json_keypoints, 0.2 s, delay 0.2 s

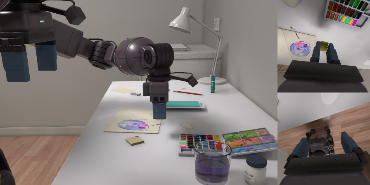R 586 -174 921, 0 0 -100, 0 -100 0, 94. L 793 138 730, 0 -1 -100, 7 -100 1, 21. Camera 863 -645 1005, -16 95 -26, 99 16 -3
{"right": {"points": [585.6, -174.0, 1041.3, 585.6, -117.1, 921.3, 585.7, -231.1, 921.4]}, "left": {"points": [792.4, 139.8, 850.4, 794.1, 117.9, 730.7, 791.2, 159.1, 730.2]}}

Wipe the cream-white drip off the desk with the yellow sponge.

{"right": {"points": [585.7, -174.1, 1041.2, 585.7, -117.1, 921.2, 585.8, -231.1, 921.3]}, "left": {"points": [855.2, 183.9, 850.6, 856.8, 162.1, 730.8, 854.5, 203.2, 730.4]}}
